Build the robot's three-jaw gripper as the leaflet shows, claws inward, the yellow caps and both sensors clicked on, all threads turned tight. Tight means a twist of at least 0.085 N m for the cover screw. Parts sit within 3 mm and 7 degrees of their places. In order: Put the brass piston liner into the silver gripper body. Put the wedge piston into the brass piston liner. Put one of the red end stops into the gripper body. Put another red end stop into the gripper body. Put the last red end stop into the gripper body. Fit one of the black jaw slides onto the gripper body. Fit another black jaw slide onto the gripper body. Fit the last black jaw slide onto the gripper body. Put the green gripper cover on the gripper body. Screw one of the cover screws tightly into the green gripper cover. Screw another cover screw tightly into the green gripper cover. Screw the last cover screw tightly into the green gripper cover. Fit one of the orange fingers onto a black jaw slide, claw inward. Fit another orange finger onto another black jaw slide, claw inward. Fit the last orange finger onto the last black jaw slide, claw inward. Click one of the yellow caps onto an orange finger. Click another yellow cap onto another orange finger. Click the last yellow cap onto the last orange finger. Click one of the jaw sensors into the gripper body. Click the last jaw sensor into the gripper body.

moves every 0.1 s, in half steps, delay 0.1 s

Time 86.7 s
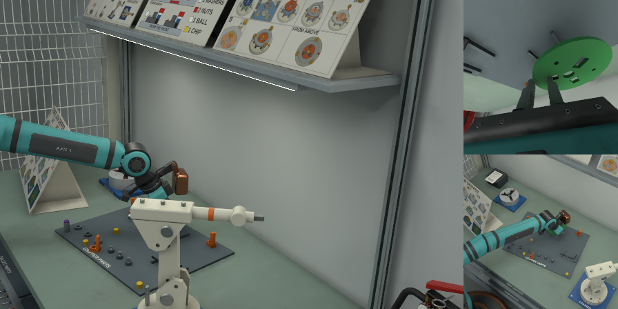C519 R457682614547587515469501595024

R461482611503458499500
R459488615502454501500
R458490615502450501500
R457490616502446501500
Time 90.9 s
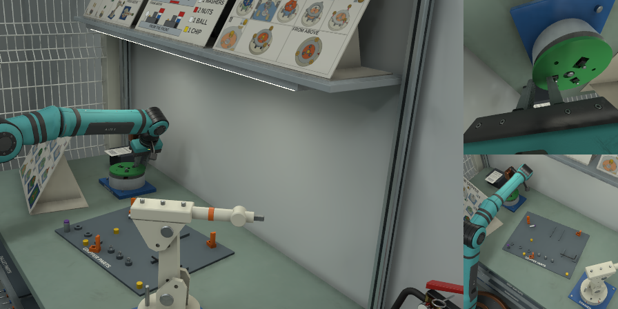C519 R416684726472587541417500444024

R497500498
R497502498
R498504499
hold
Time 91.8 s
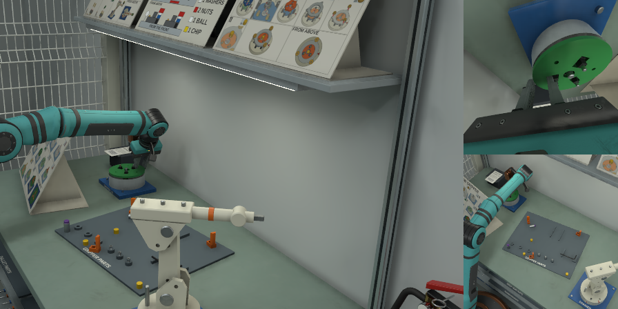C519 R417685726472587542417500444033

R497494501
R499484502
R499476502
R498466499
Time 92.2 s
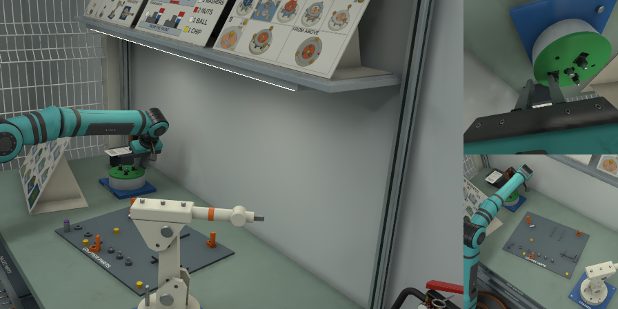C519 R416684726472587541417500444028

R498462499
R498470499
R498482499
hold
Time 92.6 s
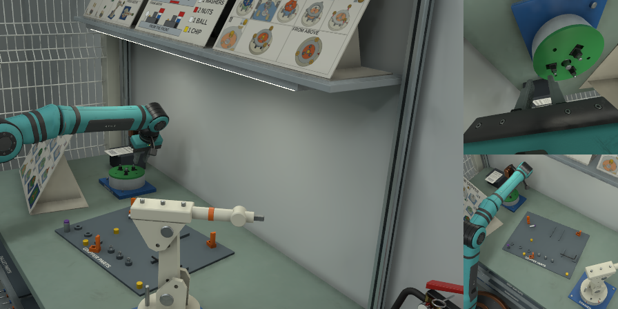C519 R416679726472587541417500444028

hold
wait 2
R497494476
R496490449499496497500
R496490410500490493500
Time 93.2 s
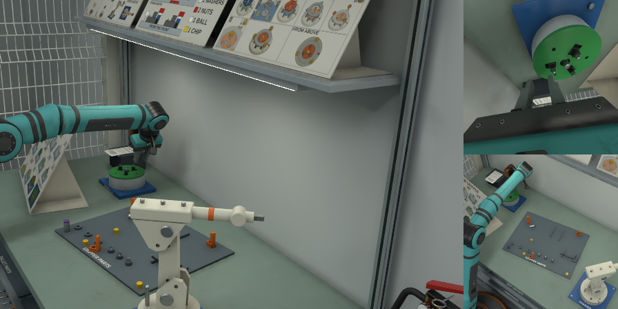C519 R417678723472587541418500443028

R494492382500484490500
R493500361496480488500
R493502350495476486500
R493502344494474485500
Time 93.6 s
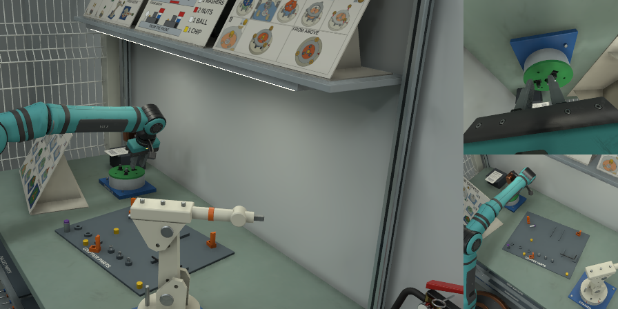C519 R416678702473589538424505435028

R493502342494470482500
R494502342491468481500
R495504342490468479500
R495504343488466478500
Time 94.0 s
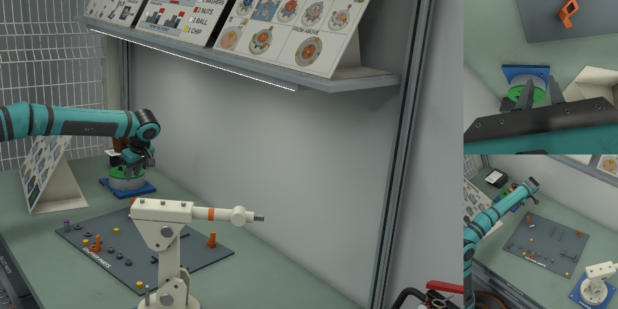C519 R415679676477592531437510423028

R496502340488466479500
R496502339487466480500
R495502340485466481500
R495502341484466481500
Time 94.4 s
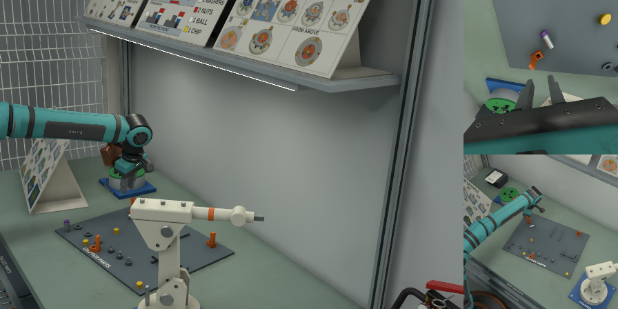C519 R415680650483596521454512412028

R494502341484468481500
R495502340485470481500
R495502341484472481500
R496502341483474482500
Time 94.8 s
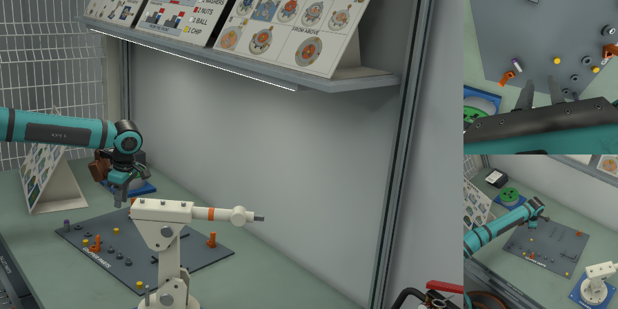C519 R414681623491599512472508404028

R495502343483476484500
R497512350484480487500
R495526364487484488500
R496550403490488492500
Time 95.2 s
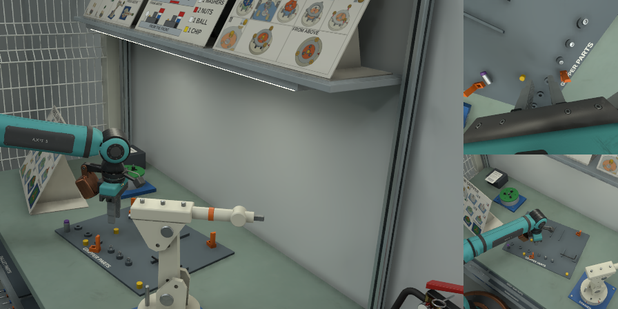C519 R414683599498600503484503401028

R497564442
R498554474495496497500
R499532490
hold
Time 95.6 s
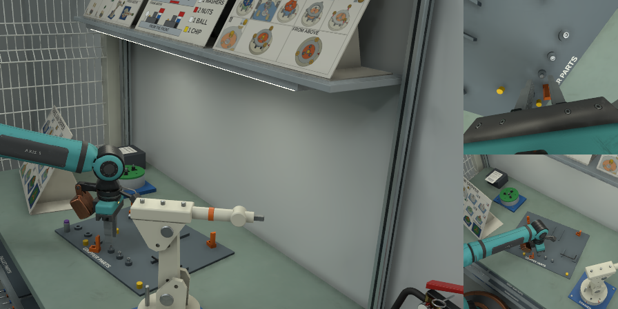C519 R414692591500600501488501401028

hold
hold
R498512498500500500493
R498526498
R498532498
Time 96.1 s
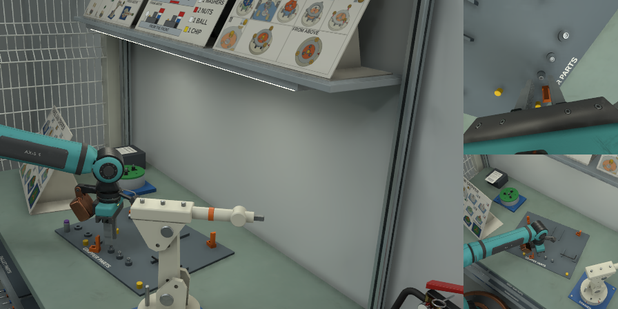C519 R414693591500600500488500401021

R500524498
R498514498
hold
hold
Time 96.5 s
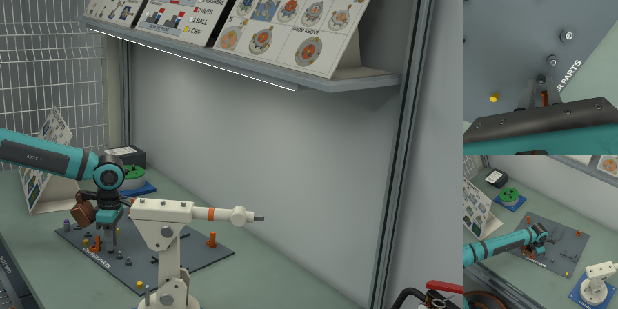C519 R414697591500600500488500401021

hold
R498496500500500500479
hold
hold
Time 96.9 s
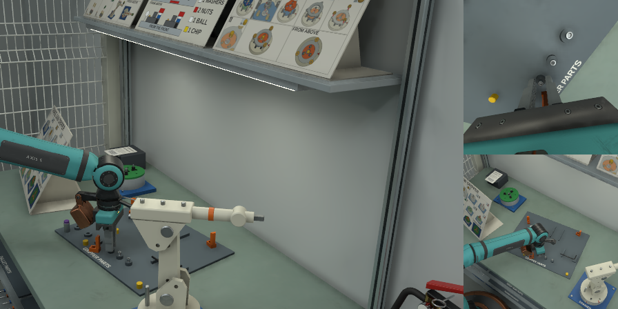C519 R414698591500600500488500401009

hold
R498492500
R498468500
R496438502
R496410521500498500500
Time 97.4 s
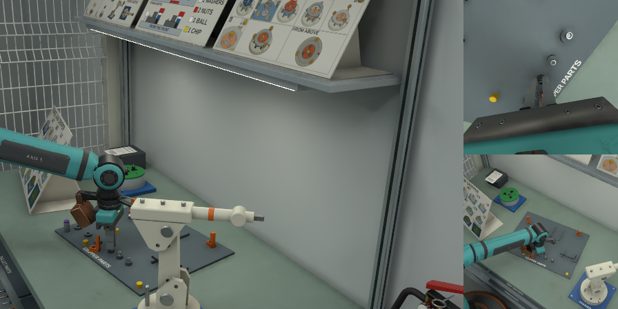C519 R414695591500600500488500401009

R494398547500494500500
R492418588500490500500
R489444620500484500500
R488470644500480500500
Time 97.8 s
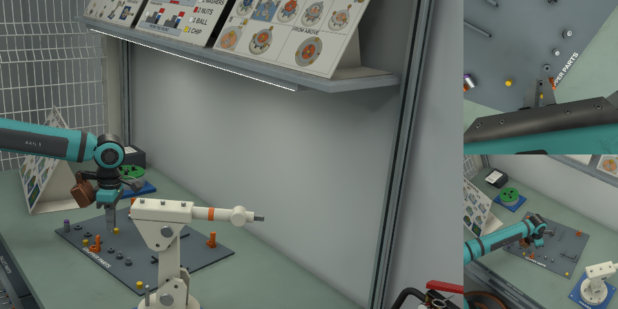C519 R413681600500600500491500400009

R488484655502476500500
R485490659502474500500
R486490658502472500500
R486492660502470500500
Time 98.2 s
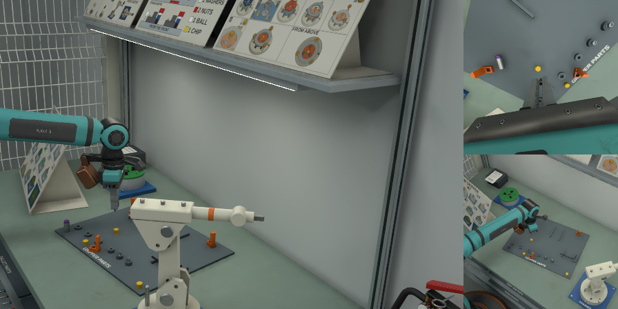C519 R412678625500600499505499400009

R485492659502468500500
R487492659502466500500
R485492660502466500500
R486492658502466500500
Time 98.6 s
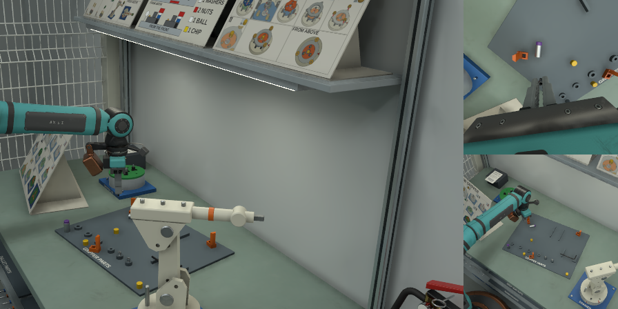C519 R410677651500600499523499403009

R486492659502468500500
R487492659502468501500
R487492659502468501500
R487492659502468501500
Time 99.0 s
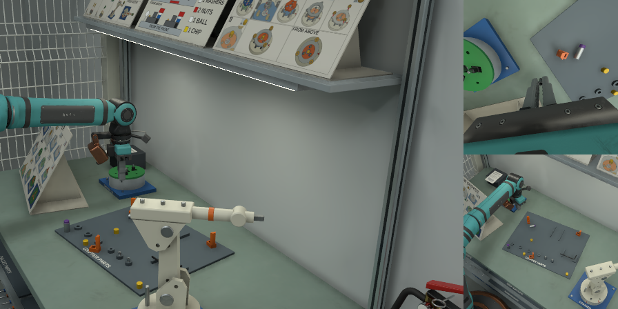C519 R408675677500600499540500408009

R486492659502470501500
R486492660503472499500
R488494657501474498500
R486498652501478498500
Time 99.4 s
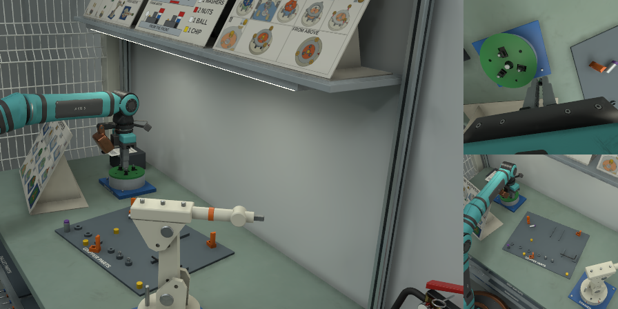C519 R406674704500600500555500417009

R487508639500482500500
R490530605502486501500
R494550566
R498546532
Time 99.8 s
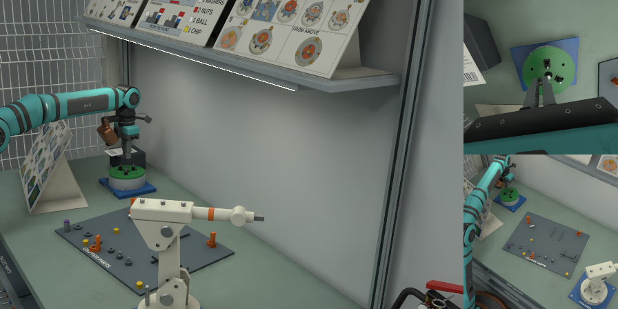C519 R405677725500600499563499423009

R498528512
hold
hold
hold
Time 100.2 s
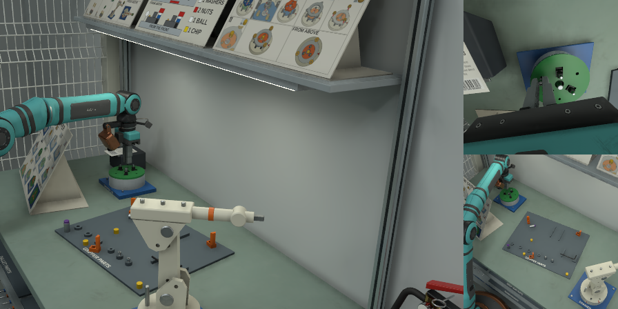C519 R404682728500600500564500423009

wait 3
R500498497
hold
hold
R500502497
R501508496
R501512496
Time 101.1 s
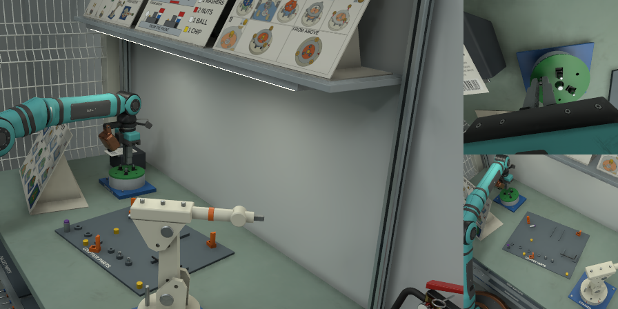C519 R405683728500600500564500423009

R500514497
R497514497
R497512497
R498508499
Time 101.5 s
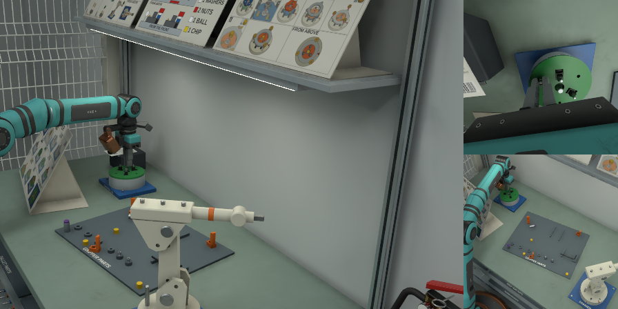C519 R405685728500600500564500423009

hold
hold
R500502497500544500500
R500500497498590499500
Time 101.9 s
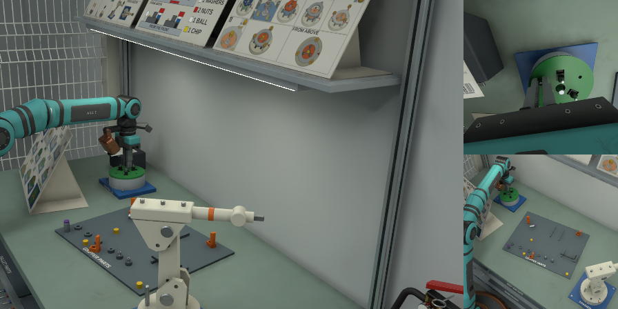C519 R405686728500600500564500423008

R500500497498626499500
R499500497500638500500
R499500497500642500500
R500500498500642500500
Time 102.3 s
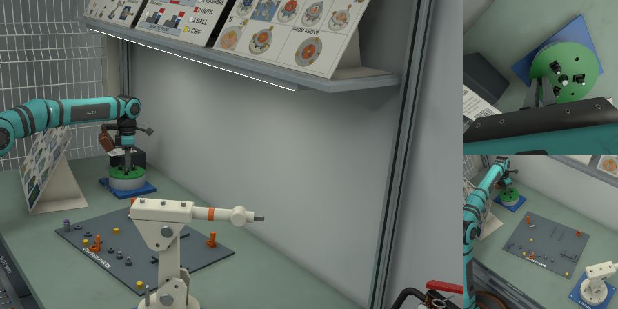C519 R405686728500600500501500400008

R500500498500642500500
R499500498500642500500
R501500497500642500500
R500500497500642500500
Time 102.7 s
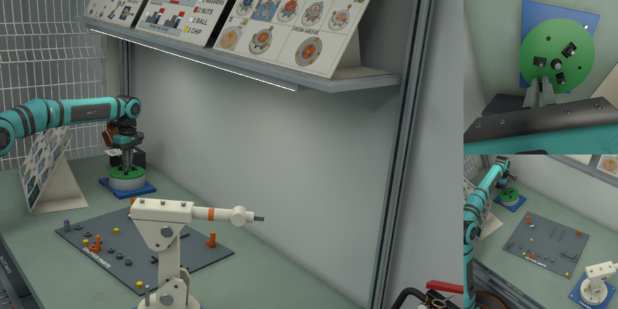C519 R405686728500600500428500430008

R500500497501642498500
R499500497501642498500
R501500498501644498500
R500500498500644500500
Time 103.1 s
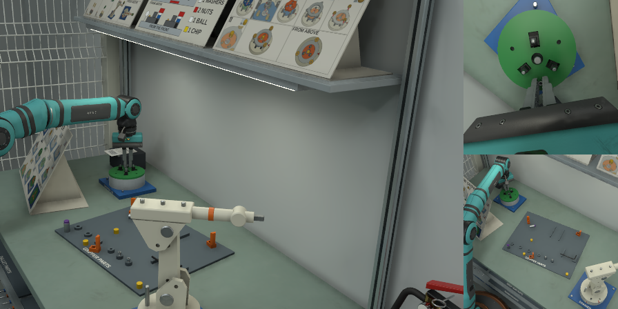C519 R405686728500600500400500504008

R500500498498642500500
R499500498498642501500
R501500497499642498500
R500500497499642499500
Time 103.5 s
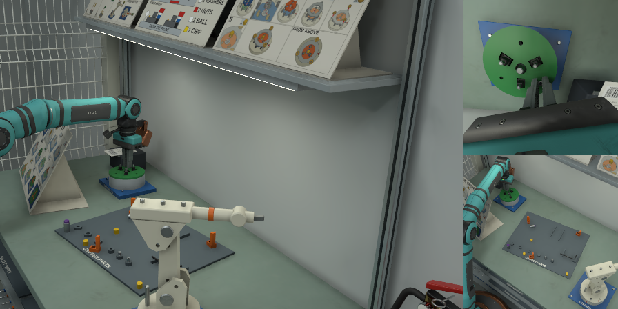C519 R405686728499600500435499576008

R500500497498642499500
R501500498498642499500
R500500498498642500500
R500500498498642500500
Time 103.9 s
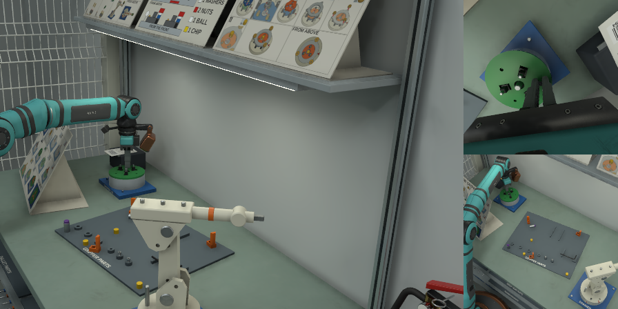C519 R405686728500600500510500599008

R500500498500642500500
R501498497500642500500
R500498497500642500500
R500498497499640499500
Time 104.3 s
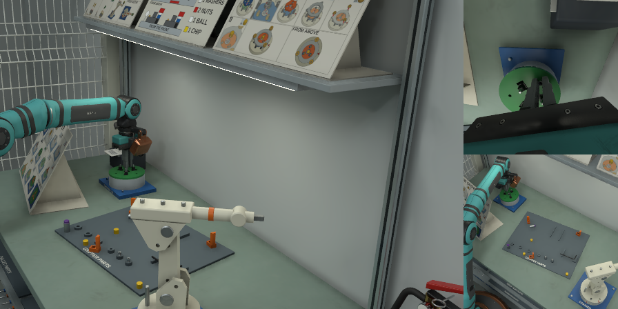C519 R405686728500600501580500561008

R499498497498640499500
R499498497498640499500
R500498498500622500500
R500498498500578500500
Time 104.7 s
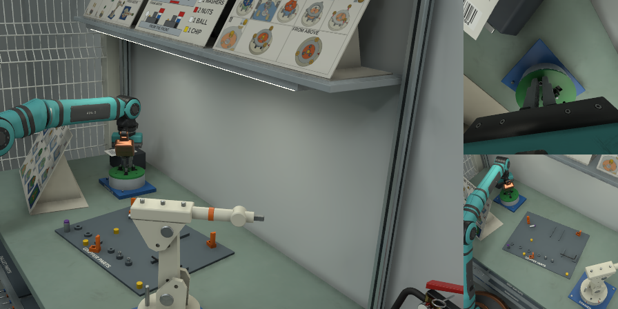C519 R405686728500600500599500485008

R500498498500538500500
hold
hold
hold
